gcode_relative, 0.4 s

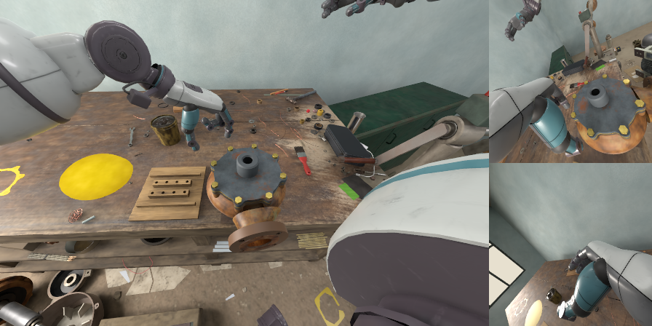R 546 -680 507, 31 87 -38, 94 -34 -2, 84, tips 21 6 153, 30 110 155, 6 110 155. L 541 -201 262, 0 -3 -100, 13 99 -3, 51, tips 22 -9 153, 22 -106 154, 8 -55 93. Base. Head -38 48. Camera 201 -49 559, 53 -42 -74, -62 -78 0

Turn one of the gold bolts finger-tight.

T1 G91 G1 X0.0 Y0.0 Z0.0 A0.0 B0.0 C0.0 S83.5
T2 G91 G1 X-3.9 Y4.8 Z-2.1 A-0.1 B-0.2 C8.8 S28.5
T2 M100 (thumb) 2.4 -11.8 -19.3
T2 M100 (index) 3.3 13.6 -16.9
